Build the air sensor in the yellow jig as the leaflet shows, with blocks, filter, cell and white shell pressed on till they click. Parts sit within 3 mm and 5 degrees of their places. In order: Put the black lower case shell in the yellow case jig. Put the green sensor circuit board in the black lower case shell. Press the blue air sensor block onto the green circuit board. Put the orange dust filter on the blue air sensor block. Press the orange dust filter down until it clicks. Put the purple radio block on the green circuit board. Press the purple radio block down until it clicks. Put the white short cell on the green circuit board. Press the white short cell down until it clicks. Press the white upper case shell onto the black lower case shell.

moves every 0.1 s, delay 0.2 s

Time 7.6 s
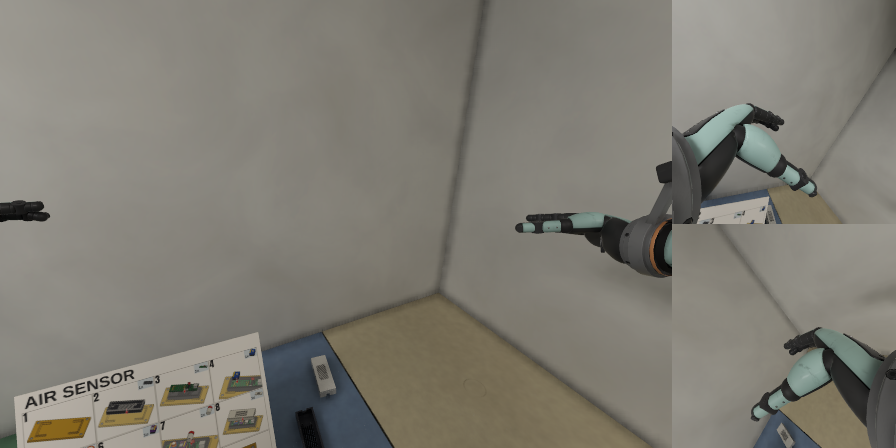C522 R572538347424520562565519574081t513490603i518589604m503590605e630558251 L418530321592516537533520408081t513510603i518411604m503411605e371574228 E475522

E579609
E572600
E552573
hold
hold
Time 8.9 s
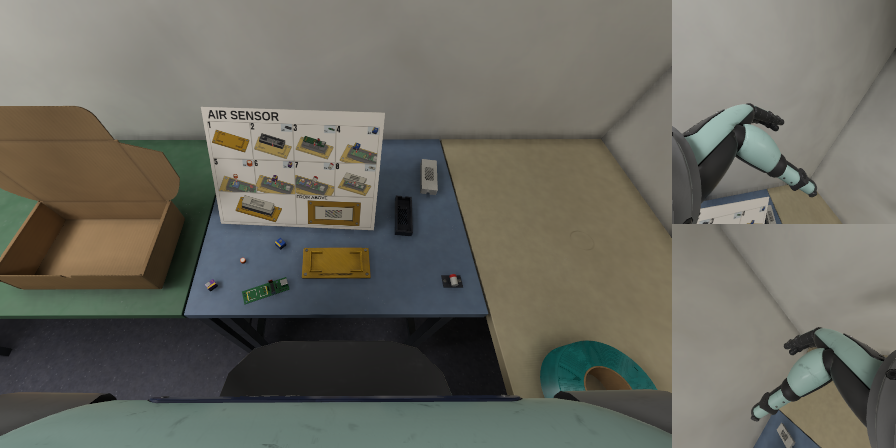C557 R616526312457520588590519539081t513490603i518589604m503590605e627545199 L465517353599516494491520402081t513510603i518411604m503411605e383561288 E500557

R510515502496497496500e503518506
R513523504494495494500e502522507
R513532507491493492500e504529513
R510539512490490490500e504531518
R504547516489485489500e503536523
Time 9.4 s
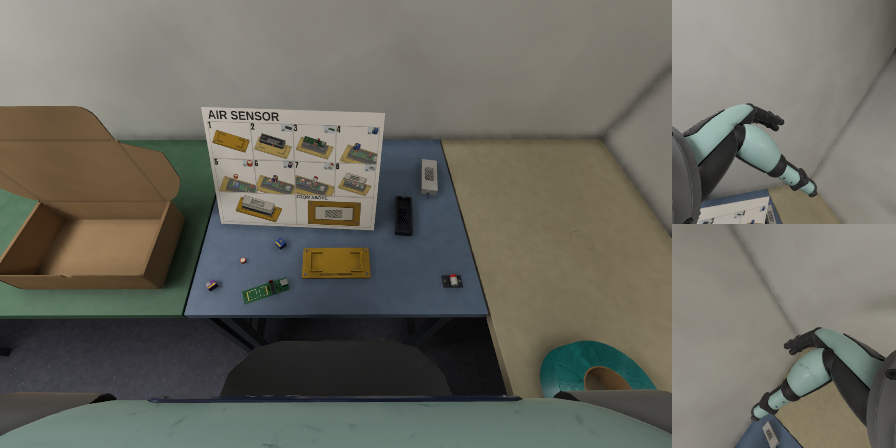C557 R621535313454531583589515543081t513490603i518589604m503590605e628552201 L465517353599516494491520402081t513510603i518411604m503411605e383561288 E500557

R495552521488480487500e503536530
R484558526489474485500e501539537
R471558530491467483500e499537544
R457555532493461482500e497533551
R445551532497456480500e494528557
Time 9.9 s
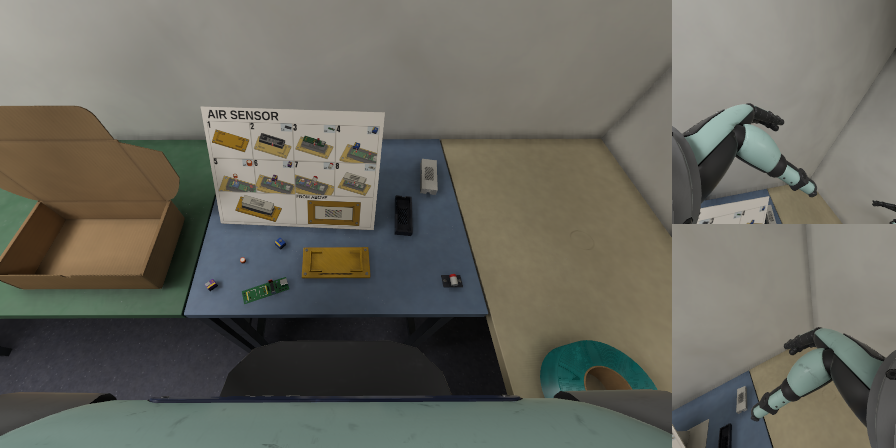C557 R617566324438558553569507572081t513490603i518589604m503590605e629572216 L465517353599516494491519402081t513510603i518411604m503411605e383561288 E500557

R436545531502452478500e491522561
R431537527506449478500e487515563
R430530522509448478500e485508563
R432523517512448479500e483500561
R438518513514449481500e481495557
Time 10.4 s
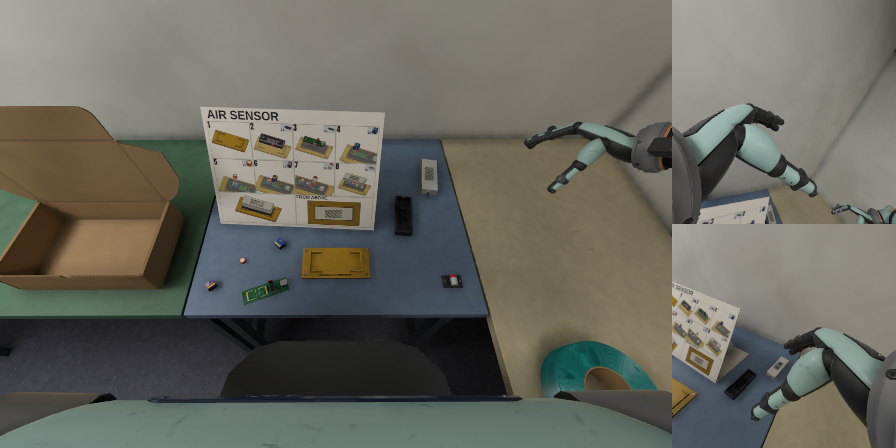C557 R584593340446584498486493599081t513490603i518589604m503590605e625587248 L465517353599516494491519402081t513510603i518411604m503411605e383561287 E500557

R446513509515453482500e481490552
R454510506514457484500e482488545
R463507504512462487500e483486538
R472504503511469490500e485486530
R480502502509476492500e488488522
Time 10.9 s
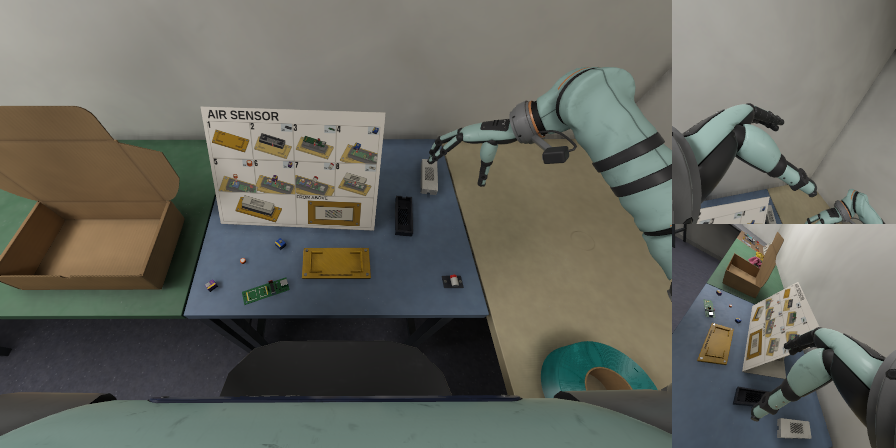C557 R555602346487599490411493546081t513490603i518589604m503590605e616583278 L465517353599516494491519402081t513510603i518411604m503411605e383561287 E500557

R487500500506483495500e491492516
R494499499503490497500e494496509
Re497499504
hold
R501499499
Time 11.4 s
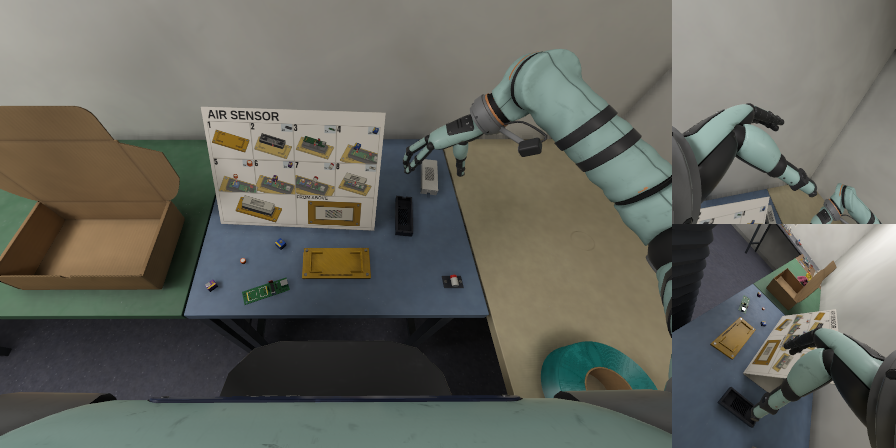C557 R548604347500600500401500511081t513490603i518589604m503590605e610578289 L465517353599516494491519402081t513510603i518411604m503411605e383561287 E500557

hold
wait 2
R500498498
R500497498
hold
hold
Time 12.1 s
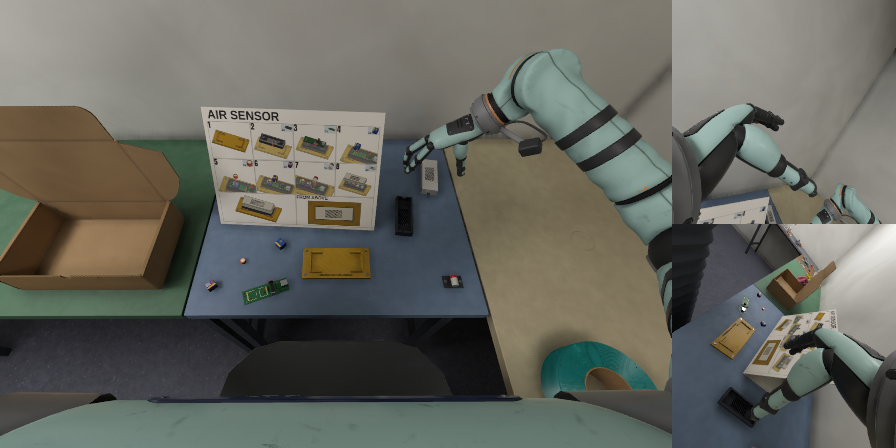C557 R548604347500600500401500512081t513490603i518589604m503590605e610578289 L465517353599516494491519402081t513510603i518411604m503411605e383561287 E500557

hold
hold
Ri501500500
Rm501500500
Ri502500500m502500500
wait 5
R500509503t500505501i500492501m500494500
R501521508t500511501i500487501m500489500
R501531513t500508501i500494500m500488500
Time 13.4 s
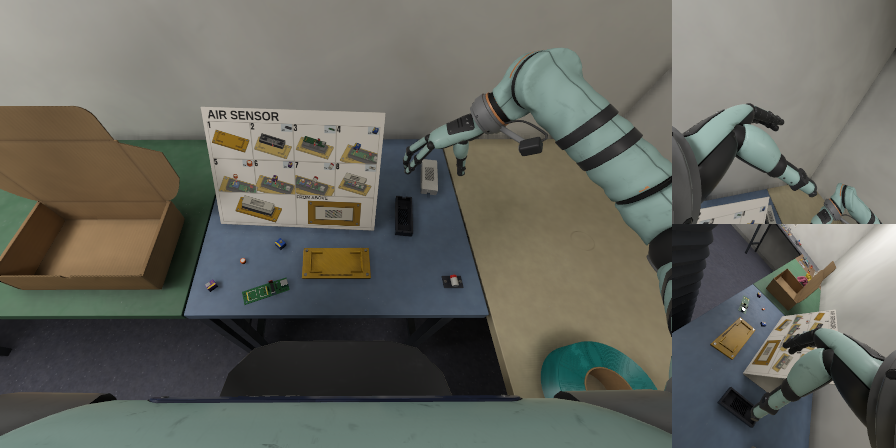C557 R548604348500600500401500512081t513490603i520588604m505589605e610578289 L465517353599516494491519402081t513510603i518411604m503411605e383561287 E500557

R501538516t500505500i500496500m500495500
R501541517t500504500i500497500m500496500
R501542517t500509501i500494501m500496500
R501542517t500502500i500498500m500498500
R501541516t500509500i500496500m500496500
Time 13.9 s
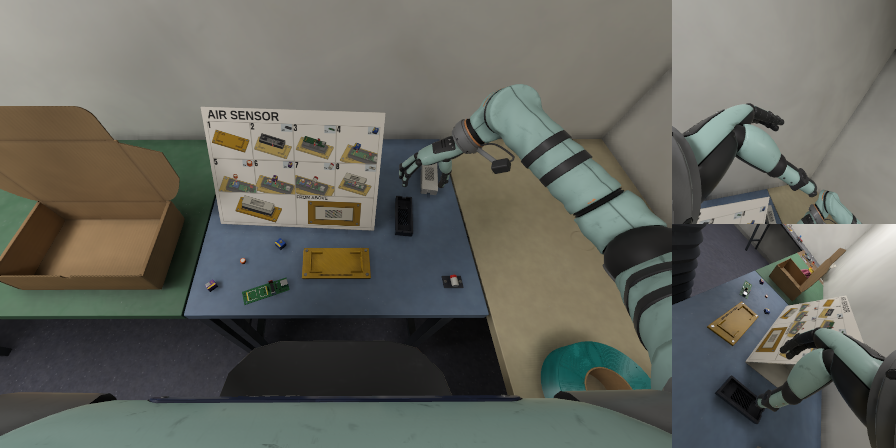C557 R548624356499600499401500512063t513501605i520576605m505577605e602586290 L465517353599516494491519402081t513510603i518411604m503411605e383561287 E500557

R501540512t501520498i499490500m500490499
R500537509t500498500i500502500m500501500
R500529505
R500519501
R500511499
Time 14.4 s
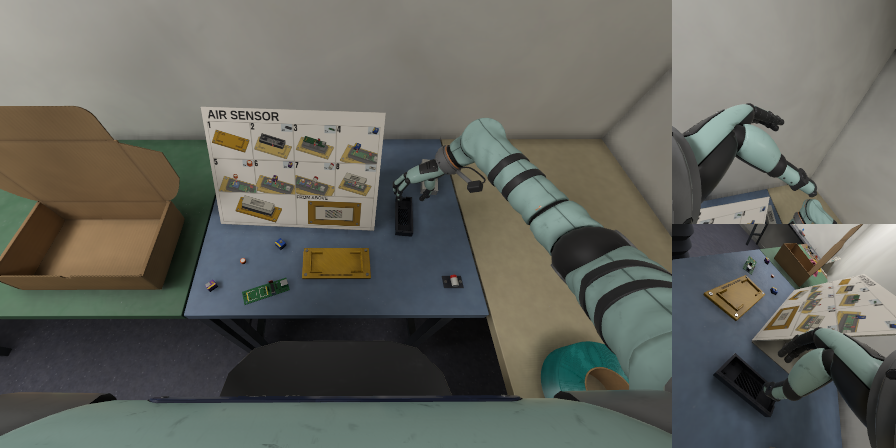C557 R548647363499600499401499512048t513512605i520571606m505572605e590592294 L465517353599516494491519402081t513510603i518411604m503411605e383561287 E500557

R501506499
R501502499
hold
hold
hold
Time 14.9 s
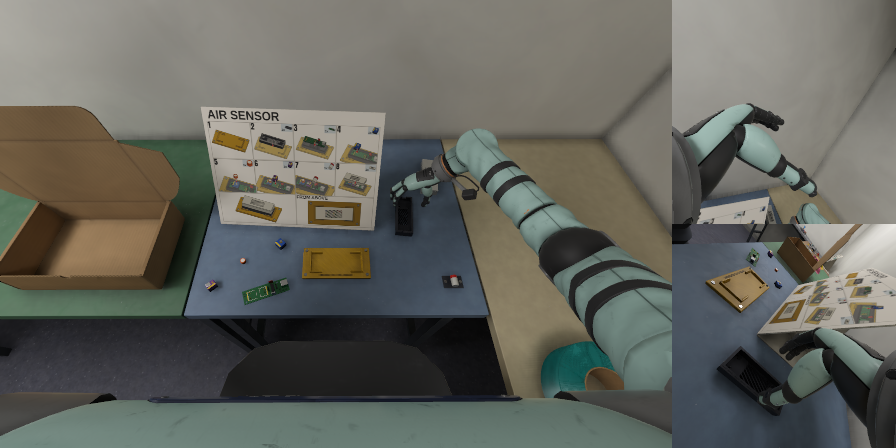C557 R549652364500600500401500512059t513504605i520575606m505576605e586594294 L465517353599516494491520402081t513510603i518411604m503411605e383561287 E500557

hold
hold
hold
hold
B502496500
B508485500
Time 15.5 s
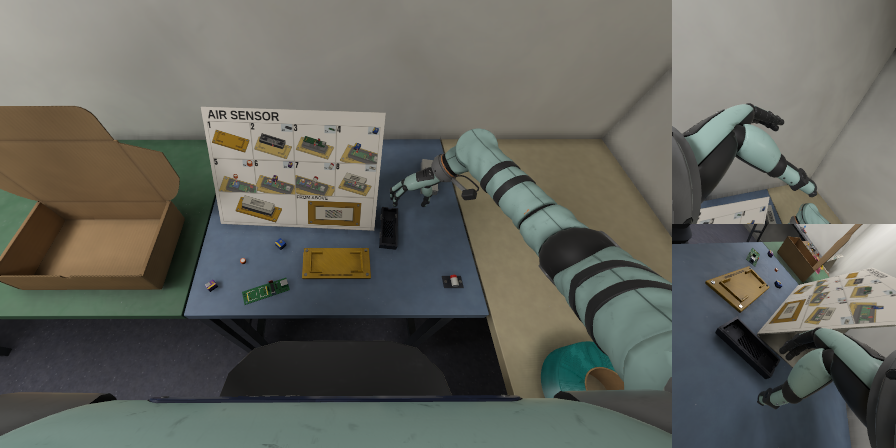C557 R548652364500600500401500512059t513504605i520575606m505576605e586594294 L465517353599516494491519402081t513510603i518411604m503411605e383561287 E500557

B515472499
B521462499
R508503503500500501500 B523458499
B522460499
R499498499 B517468499
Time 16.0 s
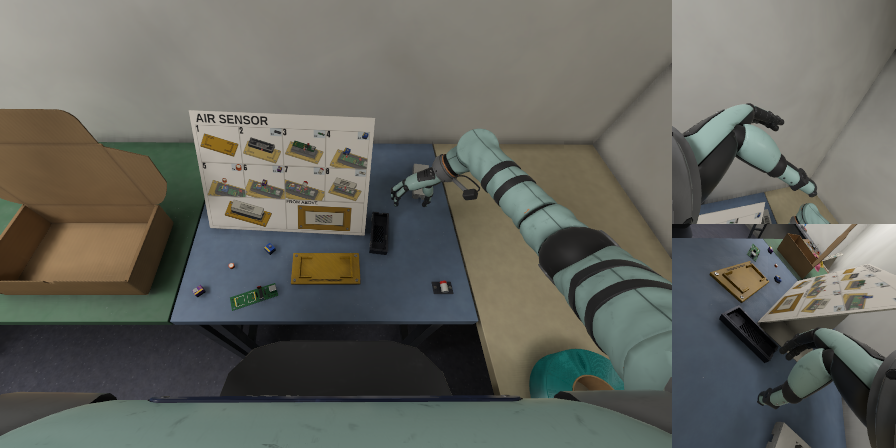C557 R551651365501600500401501512059t513504605i520576606m505576605e590594296 L467517353599515494491520402081t513510603i518411604m503411605e387560290 E500557

B510482499
hold
hold
hold
hold
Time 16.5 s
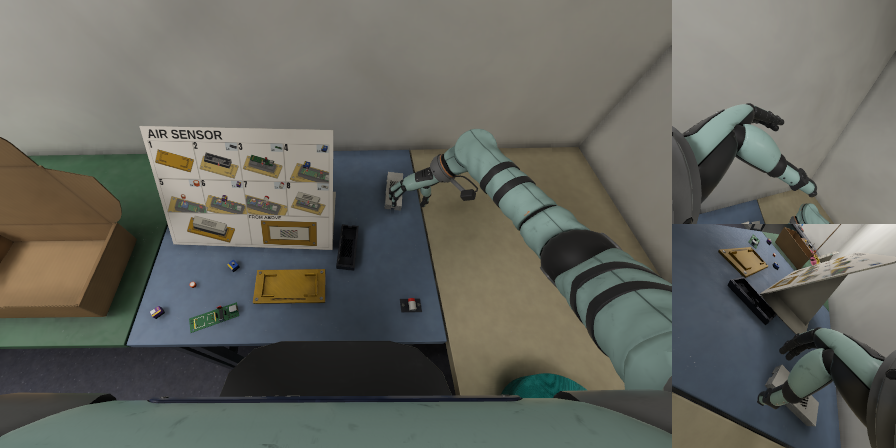C557 R546653363499600500401499512059t513504605i520576606m505576605e583594292 L464517352599516494491519402081t513510603i518411604m503411605e378561284 E500557

hold
hold
hold
hold
hold
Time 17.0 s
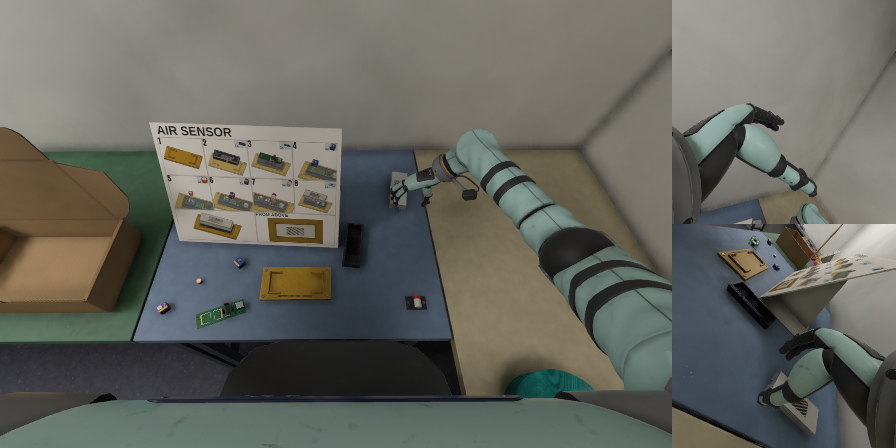C557 R549652364500600500401500512059t513504605i520576606m505576605e586594294 L466517353599516494491519402081t513510603i518411604m503411605e383561287 E500557

hold
E508501
E529504
E553507
E563509
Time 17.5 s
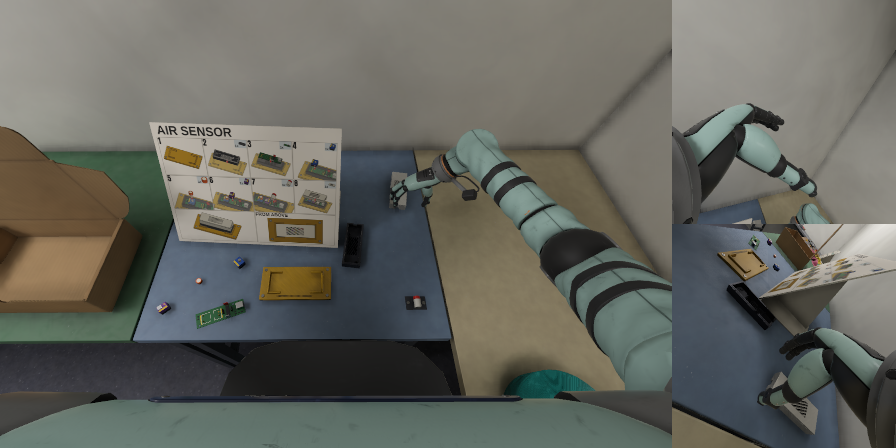C557 R550652364500600500401500512059t513504605i520576606m505576605e588594294 L466517353599515494491520402081t513510603i518411604m503411605e384561288 E500557

E552507
hold
hold
hold
hold
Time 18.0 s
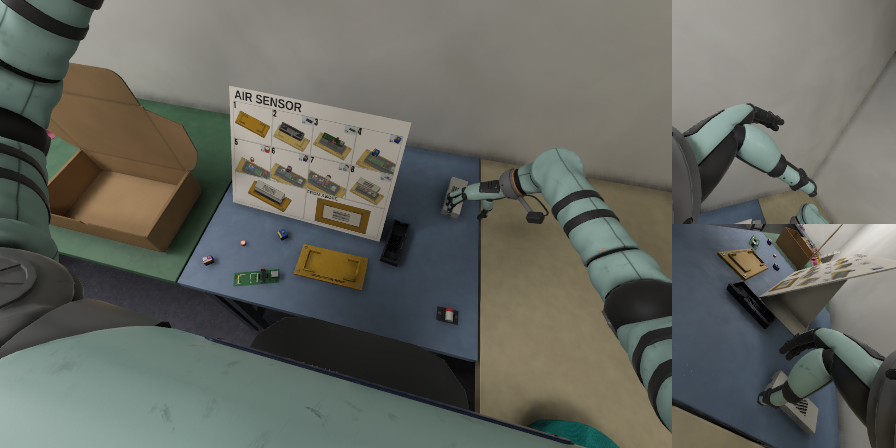C559 R581651347500600500407500538059t513504605i520576606m505576605e600593270 L498517358594516468466519408081t513510603i518411604m503411605e401560317 E515559

hold
hold
hold
L501502499501500501500
L505515502504500504500
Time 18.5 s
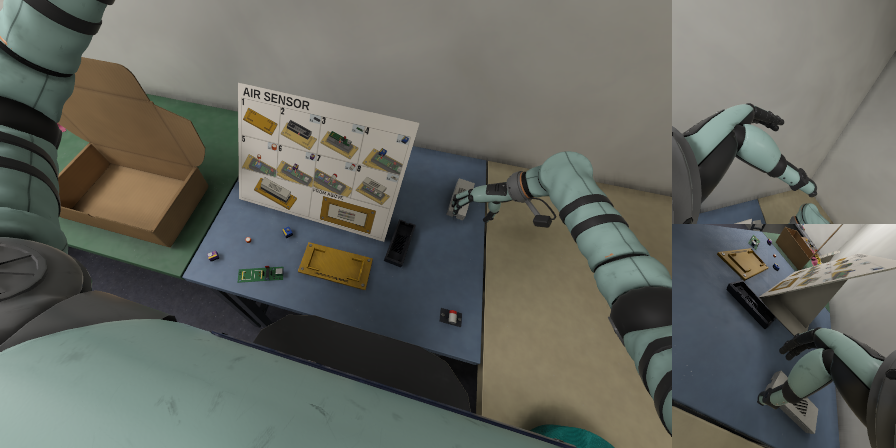C559 R583651346500600500408500539059t513504605i520576606m505576605e600593268 L500517358593516467464519409081t513510603i518411604m503411605e403560318 E516559

L512538505510500509500
L519563507517500516500e514530500
L524586506523502522500e520540498
L527606500529506527500e523548493
L529619489533511530500e527553487
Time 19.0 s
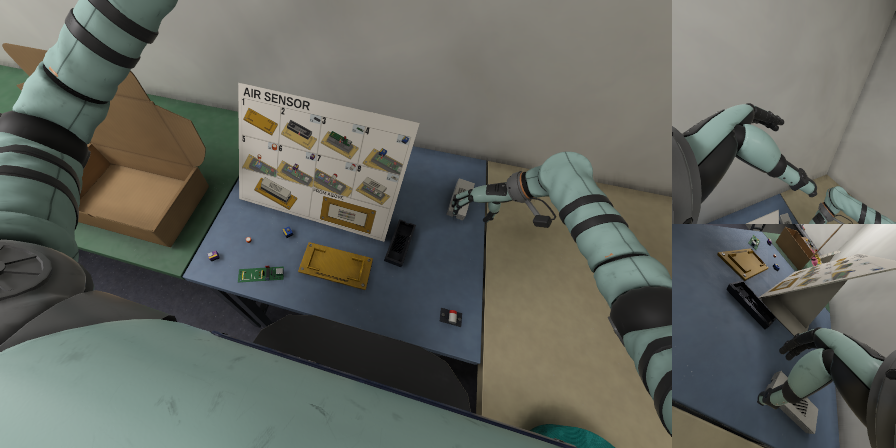C559 R583652346500600500408500539059t513504605i520576606m505576605e600593269 L506540362588538472459530414081t513510603i518411604m503411605e406568319 E516559

L529623476537517532500e530556479
L528620463539523532500e533556471
L527611453539527530500e535552464
L526594447538529527500e535546459
L524576446536531524500e534538457
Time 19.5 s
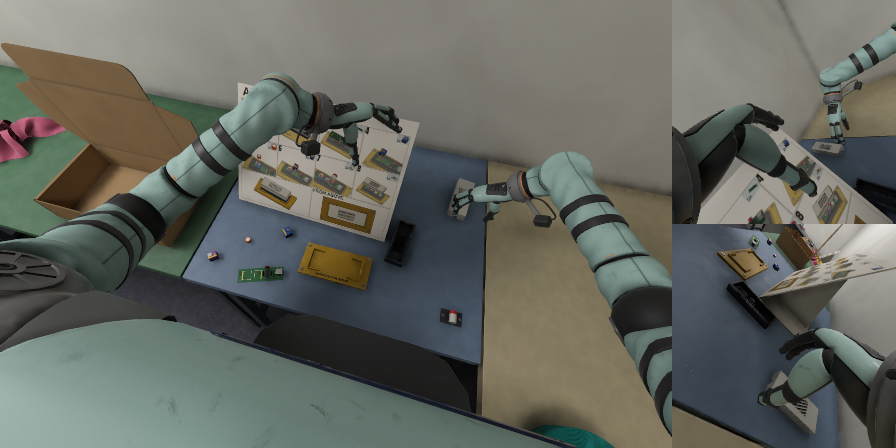C559 R583651346500600500408500539059t513504605i520576606m505576605e600593268 L521608351545589498418541461081t513510603i518411604m503411605e421598308 E516559

L522557449532530520500e532530459
L520539455527527516500e528522463
L516525464521522512500e523515470
L512514475515516508500e516509478
L506506486508509504500e509504488
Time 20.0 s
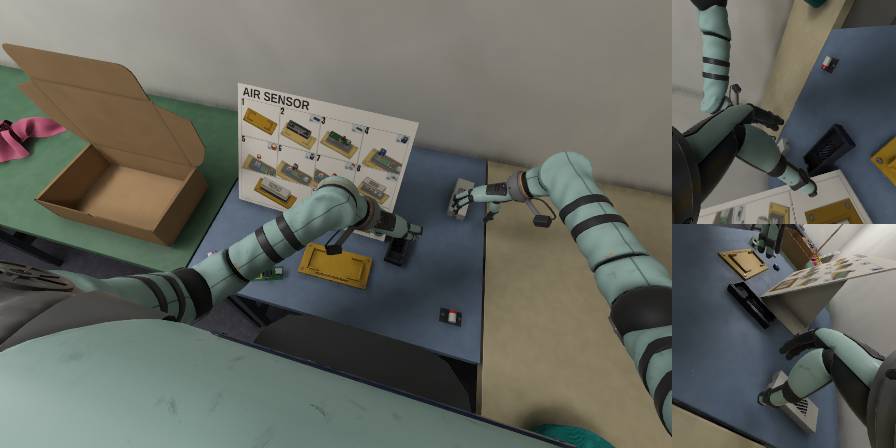C559 R583651346500600500408500539059t513504605i520576606m505576605e600593269 L532642326520590538405509529081t513510603i518411604m503411605e439618285 E516559

L502501495503503501500
L499499499
hold
hold
hold
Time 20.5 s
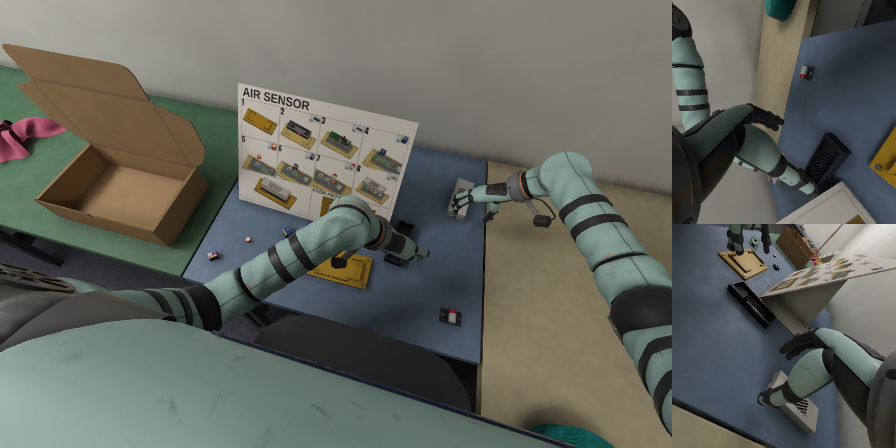C559 R583652346500600500408500539059t513504605i520576606m505576605e600593269 L535645321520587546408500540081t513510603i518411604m503411605e443620278 E516559

hold
L499498499
L499497499
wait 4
Li501500500
Lm501500500
Li502500500m502500500
hold
hold
hold
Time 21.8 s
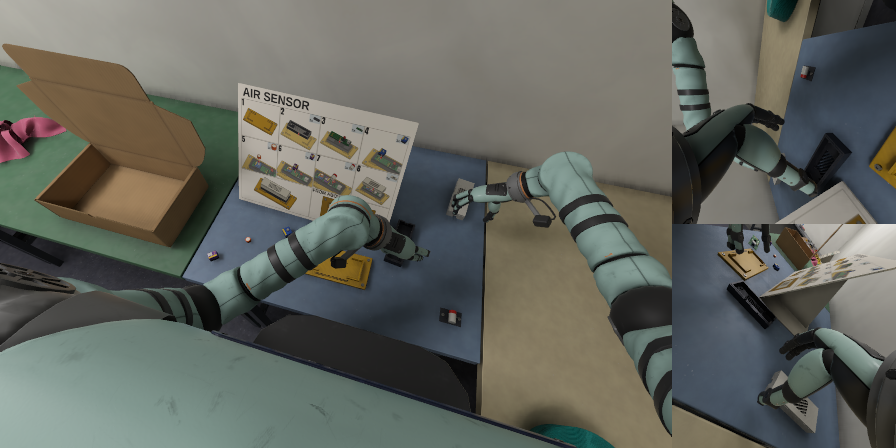C559 R583652346500600500408500539059t513504605i520576606m505576605e600593269 L535645321520587546408500540081t513510603i519411604m505411605e443620279 E516559

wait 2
L500507500t500495501i500508501m500506500e496498506
L500515501t500489501i500513501m500511500e493497511
L501517504t500492501i500506500m500512500e496497509
L502515505t500495500i500504500m500505500
L501510505t500496500i500503500m500504500
L501505503t500491501i500506501m500504500
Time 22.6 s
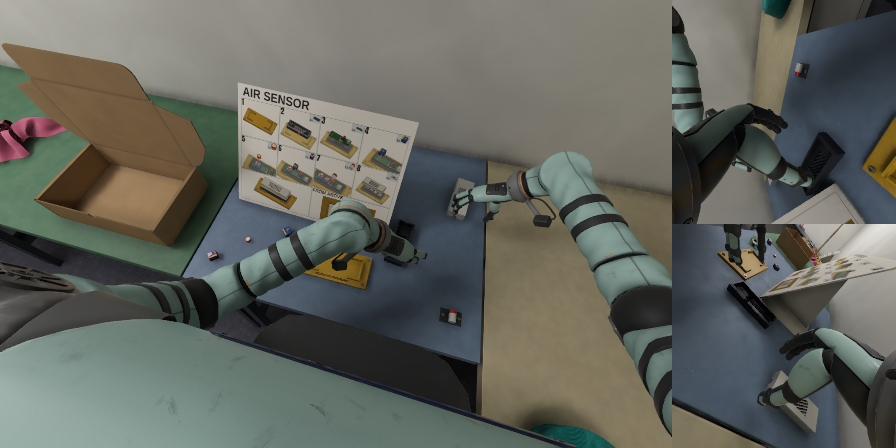C559 R583651346500600500408500539059t513504605i520576606m505576605e600593269 L536651322520587546408500540068t513502605i520422605m505420605e442619282 E516559

L500501501t500498500i500502500m500502500
Lt500491500i500504500m500504500
L499499499t501480498i499509500m500510499
Lt500502500i500498500m500499500
hold
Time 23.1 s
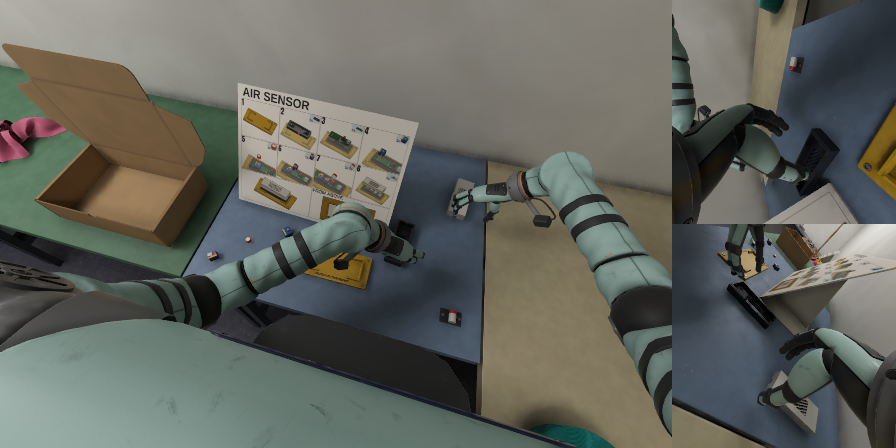C559 R583651346500600500408500539059t513504605i520576606m505576605e600593269 L536654323520587546408500540056t513495605i520426606m505425605e442619282 E516559

Lt499512500
hold
hold
L501506503e499497508
L502514507e499494515
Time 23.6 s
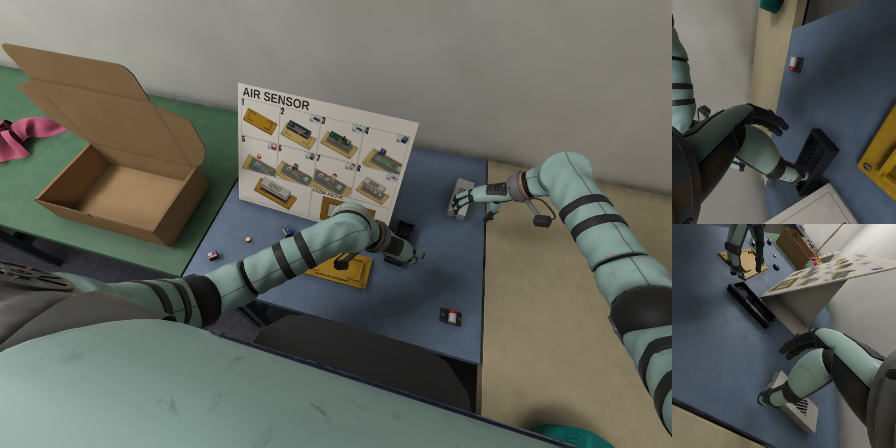C559 R583651346500600500408500539059t513504605i520576606m505576605e600593269 L536654323520587546408500540059t513496605i520425606m505425605e442619282 E516559

L503519511e503494514
L505521512
L504516509
L502509504
L500504502501500500500
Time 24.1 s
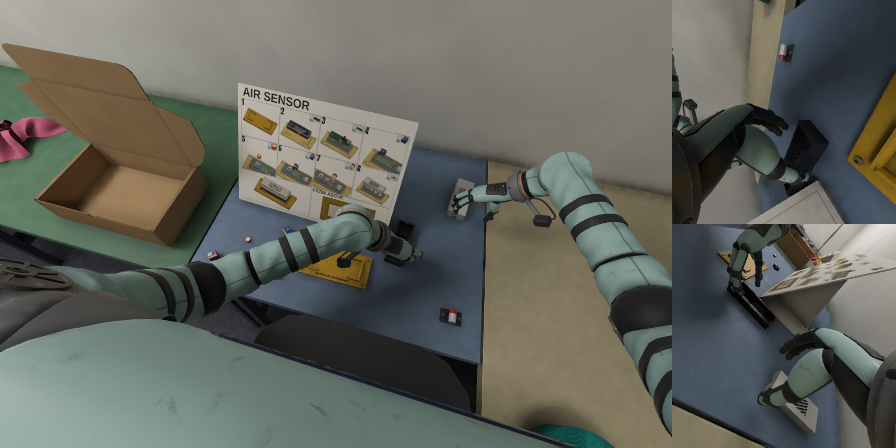C559 R583651346500600500408500539059t513504605i520576606m505576605e600593269 L538663328520587546408500540060t513497605i520424606m505425605e444617288 E516559

L499502500e500497506
L499500500
L499499500
hold
hold
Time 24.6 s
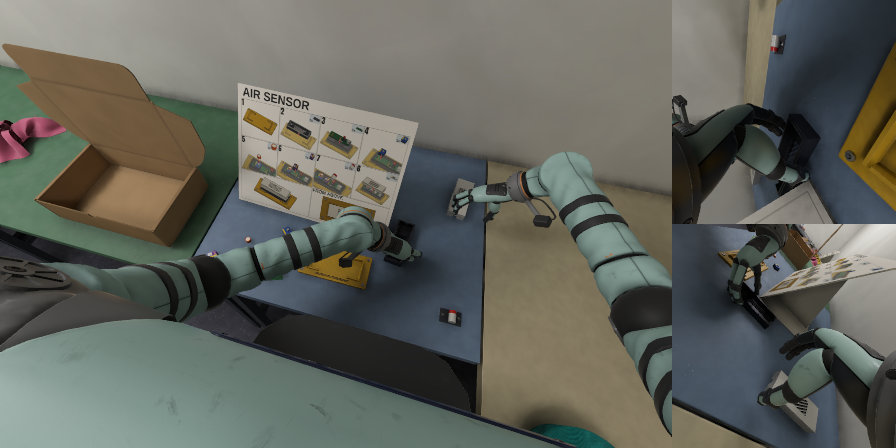C559 R583652346500600500408500539059t513504605i520576606m505576605e600593269 L539666330520586546408500540060t513497605i520424606m505425605e445616290 E516559

Lt500498500i500501500m500503500
Lt500496500i500504500m500505500
Lm500505500
Lt500496500i500504500m500505500
Lt500496500i500504500m500505500
Lt500496500i500504500m500505500
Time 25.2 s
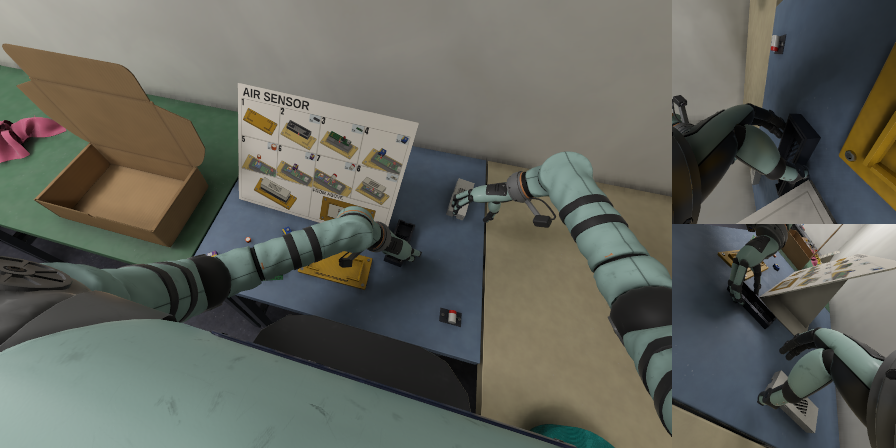C559 R583652346500600500408500539059t513504605i520576606m505576605e600593269 L539666330520586546408500540052t513493605i520428606m505429605e445616290 E516559

Lt500496500i500504500m500505500
Lt500496500i500505500m500505500
Lt500501500i500505500m500500499
Li500505500m500499500
Lt500497500i500501500m500502500
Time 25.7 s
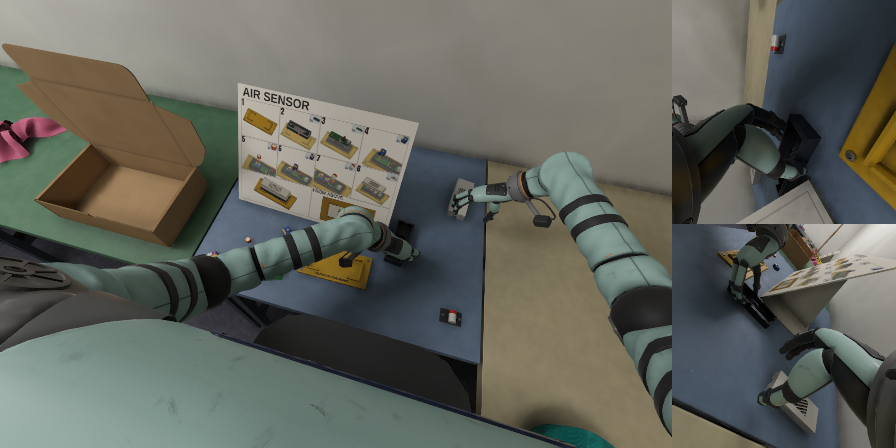C559 R583652346500600500408500539059t513504605i520576606m505576605e600593269 L539666330520586546408500540043t513490605i520434606m505435606e445616290 E516559

Lt501490499i500502499m500505499
Lt501485498i500504499m500507498
Li499506499
Lt500487498i499507499m500507498
hold
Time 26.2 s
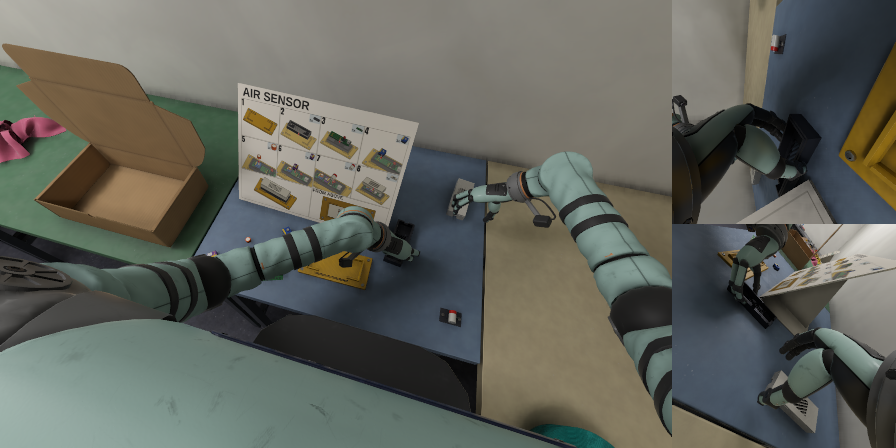C559 R583652346500600500408500539059t513504605i520576606m505576605e600593269 L539666330520586546408500540041t513489604i520435605m505435605e445616290 E516559

hold
L499491499
L498484498500501500500
L494479493500506500500
L489477486500513499500
L483484480500521499500
L477493477500527500500
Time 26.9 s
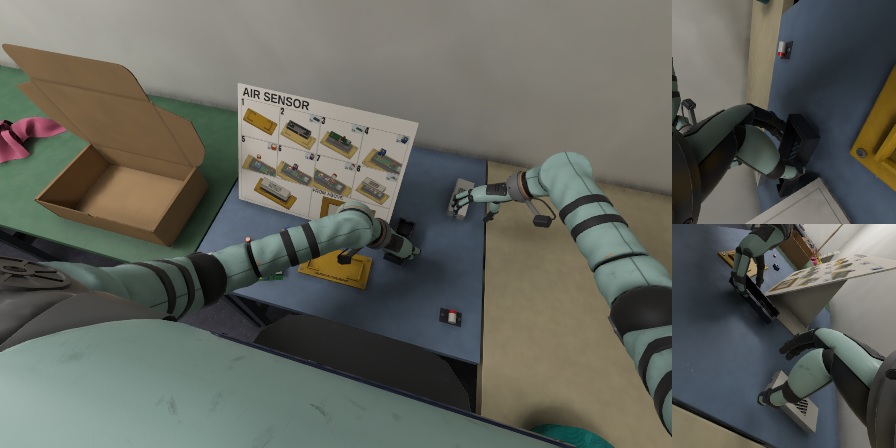C559 R583652346500600500408500539059t513504605i520576606m505576605e600593269 L538661328521586546410499543041t513489604i520436605m505436605e442615291 E516559

L473497481500529500500e477485517
L469499487499530500500e481486515
L466499495499530500500
L464499501500530500500
L463499504500530500500
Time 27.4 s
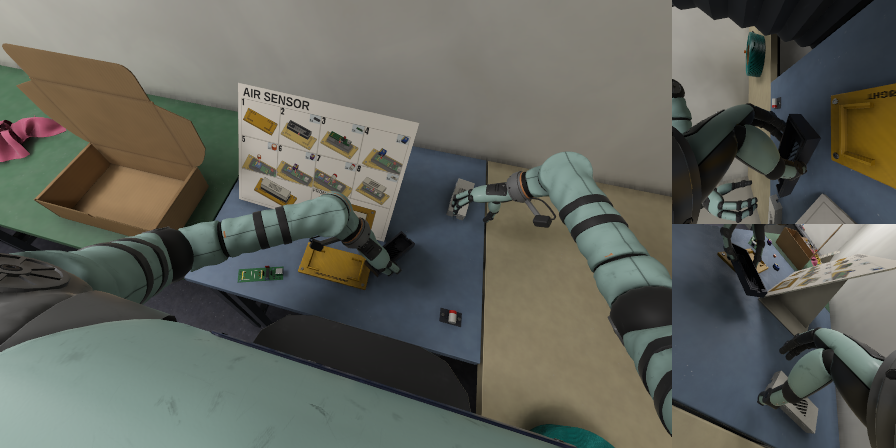C559 R583651346500600500408500539059t513504605i520576606m505576605e600593269 L526657318541586531440500580041t513489604i520436605m505436605e429608300 E516559

L462500506499530501500
L463499506499530501500
L464499506500530500500
L468501506500528500500
L474502505500525500500
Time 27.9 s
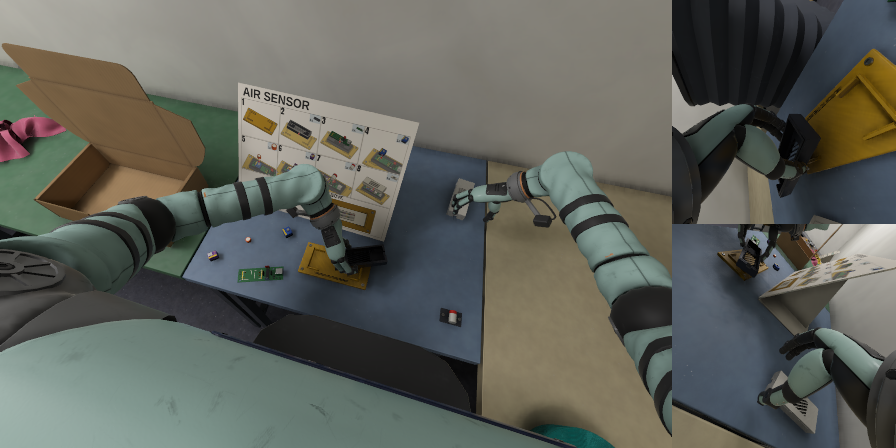C559 R583651346500600500408500539059t513504605i520576606m505576605e600593268 L507657319550586504493500600041t513489604i520436605m505436605e424599308 E516559

L482505502500515500500
L490507500500505501500
L495506499
L498503499
L500501499
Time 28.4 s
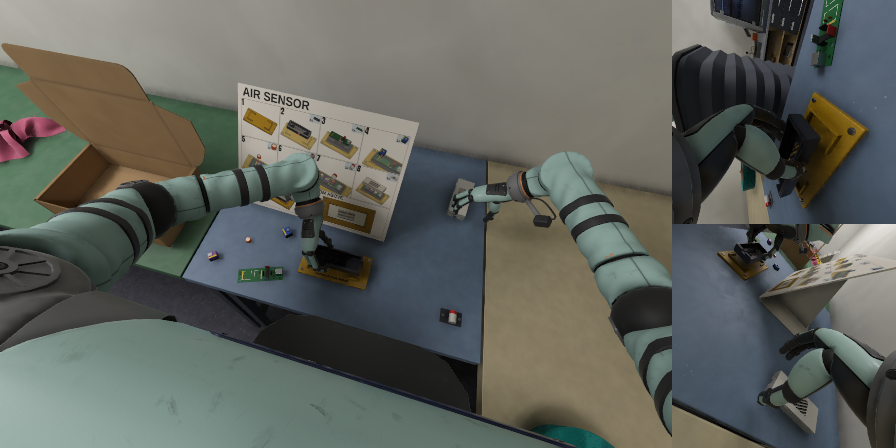C559 R583651346500600500408500539059t513504605i520576606m505576605e600593268 L494659321549586486528500596041t513489604i520436605m505436605e425595312 E516559

hold
hold
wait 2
L499499499
L500502500500500499500
L500503500501500498500
